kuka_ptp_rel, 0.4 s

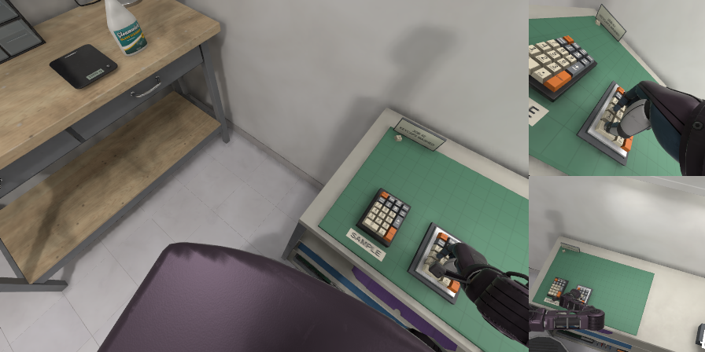R joints 76 89 -120 138 13 -58 94, 322 -306 57, -3 1 -100, 96 -26 -3, 13, tips 13 22 105, 13 59 105, 5 37 56, -8 35 50, -18 34 45. Torso joints 736. Base. Camera 108 24 587, 42 20 -89, 42 -91 0

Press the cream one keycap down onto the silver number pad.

PTP_REL {A1 -0.06, A2 0.10, A3 0.69, A4 0.12, A5 4.90, A6 -0.29, A7 -2.50}
GRIP(11.9)
SET_thumb({thumb_x -0.9, thumb_y -0.4, thumb_z 0.0})
SET_index({index_x 0.4, index_y -1.4, index_z -0.2})
SET_middle({middle_x 0.1, middle_y -0.8, middle_z 4.5})
SET_ring({ring_x 0.1, ring_y -0.1, ring_z 1.9})
SET_little({little_x 0.8, little_y -0.8, little_z 3.8})
